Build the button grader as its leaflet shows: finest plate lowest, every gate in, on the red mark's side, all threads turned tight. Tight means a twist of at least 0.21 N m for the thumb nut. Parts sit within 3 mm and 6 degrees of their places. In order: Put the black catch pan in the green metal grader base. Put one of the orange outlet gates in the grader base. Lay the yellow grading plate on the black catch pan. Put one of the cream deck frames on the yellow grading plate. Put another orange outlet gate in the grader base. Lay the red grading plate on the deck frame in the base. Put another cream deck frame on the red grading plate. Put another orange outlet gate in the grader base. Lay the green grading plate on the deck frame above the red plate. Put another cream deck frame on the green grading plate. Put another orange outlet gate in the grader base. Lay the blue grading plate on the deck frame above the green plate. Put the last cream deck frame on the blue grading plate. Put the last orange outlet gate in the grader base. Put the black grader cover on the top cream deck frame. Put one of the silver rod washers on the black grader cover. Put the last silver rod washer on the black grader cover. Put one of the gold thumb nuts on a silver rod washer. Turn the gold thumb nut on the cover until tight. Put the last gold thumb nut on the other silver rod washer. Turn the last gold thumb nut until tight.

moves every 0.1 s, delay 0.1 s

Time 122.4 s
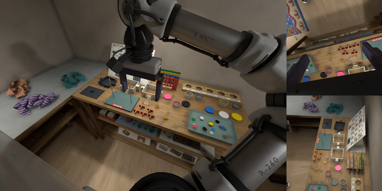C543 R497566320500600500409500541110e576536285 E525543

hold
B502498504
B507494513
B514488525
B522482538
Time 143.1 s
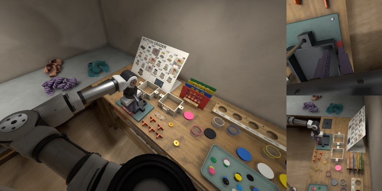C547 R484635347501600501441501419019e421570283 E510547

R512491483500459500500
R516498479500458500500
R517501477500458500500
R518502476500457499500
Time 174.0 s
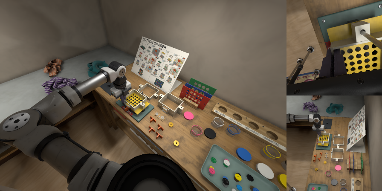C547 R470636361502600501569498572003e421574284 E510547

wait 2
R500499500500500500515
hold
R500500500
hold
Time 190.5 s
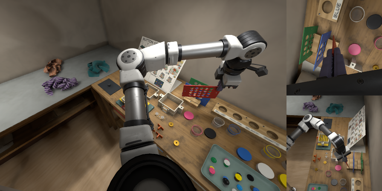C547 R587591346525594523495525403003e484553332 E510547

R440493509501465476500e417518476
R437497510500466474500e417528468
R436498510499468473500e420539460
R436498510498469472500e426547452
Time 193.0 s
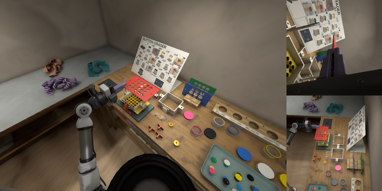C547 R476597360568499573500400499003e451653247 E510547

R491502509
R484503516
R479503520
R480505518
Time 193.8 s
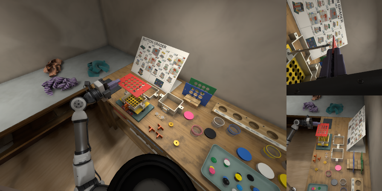C547 R466600370568499573500400499003e445648253 E510547

hold
hold
R499501500
R499504501500500499500
R499505501
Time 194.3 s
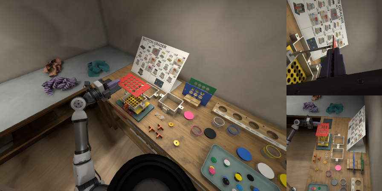C547 R465601370568499573500400499003e446649253 E510547

R500506500
R500505499
hold
hold
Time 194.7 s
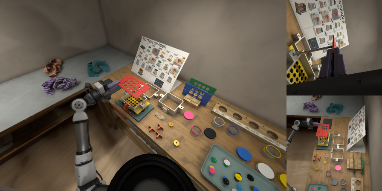C547 R465603370568498574499400499003e447650253 E510547

hold
R500507500
R500515500
R500528500
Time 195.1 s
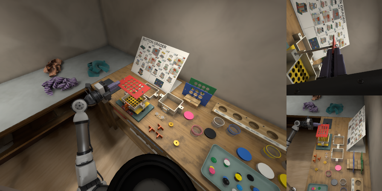C547 R465605371568499573499400499003e447650253 E510547

R500538500
R500545500
R500545500
R500536500
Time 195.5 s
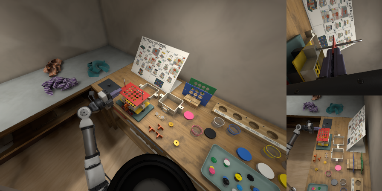C547 R465623371568498574499400499003e458658250 E510547

R500524500
R500511500
hold
hold
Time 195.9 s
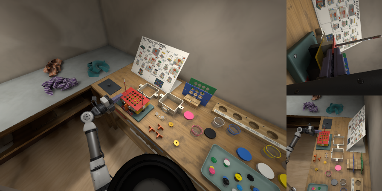C547 R465630371568499574499400499003e461659250 E510547

R500501500500500501512
hold
hold
hold
hold
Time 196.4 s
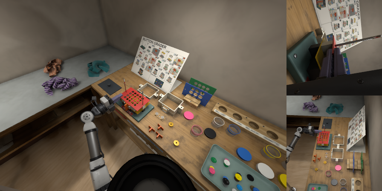C547 R465630371568499574500400499005e461659250 E510547

hold
hold
hold
R496500495
R491498490499500500513
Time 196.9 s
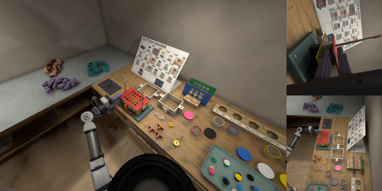C547 R465630371568499574500400499015e461659250 E510547

R486491486497500503500
R486481485493500506500
R496470491487500512500
R511465500482500517500
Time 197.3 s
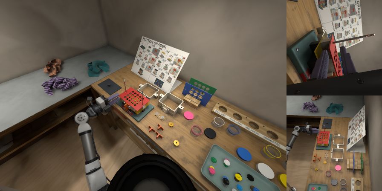C547 R461626365568505573504400504028e457657247 E510547

R531476509480500519500
R547493514480500519500
R557503517480500519500
R559505517480500519500
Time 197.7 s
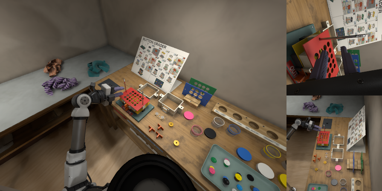C547 R475617369560546565532411534028e432634257 E510547

R555506520480500519500
R548506526480500519500
R536505538480499519500
R526504548480499519500
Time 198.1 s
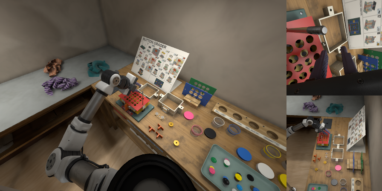C547 R495619377546574548551433554028e427615279 E510547

R519504553480500519500
R516507554480500519500
R518516548480499519500
R520526539481500518500
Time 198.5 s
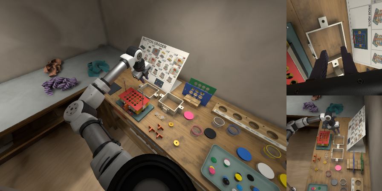C547 R505622401519596519566473570028e450587320 E510547

R516530525487500513500
R509528513493500508500
R503522505496500504500
R501515503498500502500
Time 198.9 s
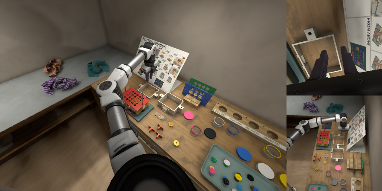C547 R511632410503600502568496573028e467584330 E510547

R501508502
hold
R500501500500500500500
hold
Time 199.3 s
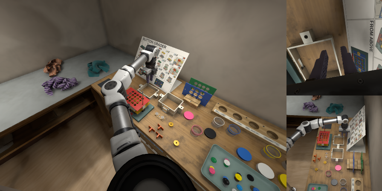C547 R512636411502600501568499573028e470585331 E510547

hold
hold
R500506499
R500512499
R500518499
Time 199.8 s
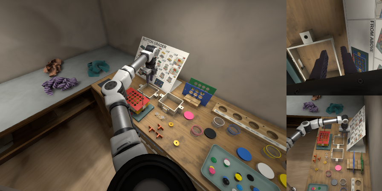C547 R512638411501600500568499573028e470586331 E510547

R500520500
R500520500
R500516500
R500510500
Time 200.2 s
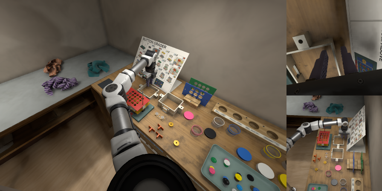C547 R512646411501600500568499573028e470590330 E510547

hold
hold
R500500500500500500472
hold
hold
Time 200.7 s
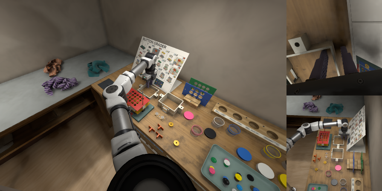C547 R512648411502600500568499573028e470591330 E510547

hold
hold
hold
hold
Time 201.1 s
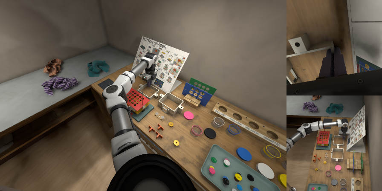C547 R512648411501600500568499573003e470591330 E510547

hold
R500490500
R497479502
R487472511
R477470521
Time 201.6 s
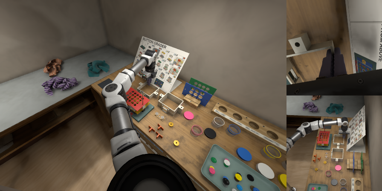C547 R510641413501600501568499573003e470587331 E510547

R472468527
R472465527
R480457518500500501500
R489449507
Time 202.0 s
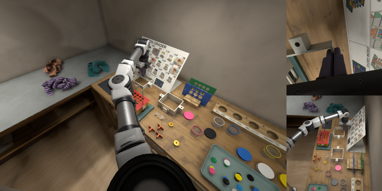C547 R499626422502600500568499573003e480576334 E510547

R496447492
R498452479
R497460464
R497465453e446485475
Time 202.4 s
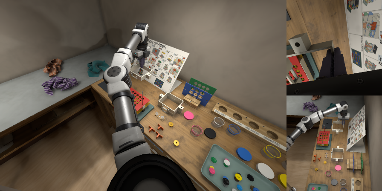C547 R498606415501600501568499573003e471568331 E510547

R496468447e447472468
R496470445e454464464
R497473444e461472466
R498477448e467483469
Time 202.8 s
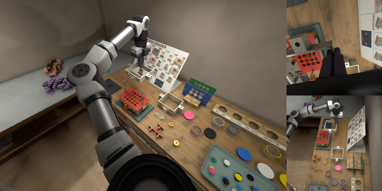C547 R496593393501600501568499573003e451556317 E510547

R499490465
R499504483
R500510494
R500507498
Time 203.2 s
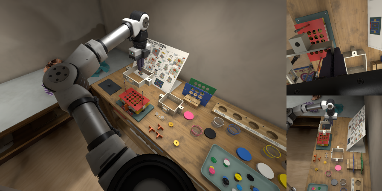C547 R496592383501600500568499573003e445554312 E510547

R500503499
hold
hold
hold
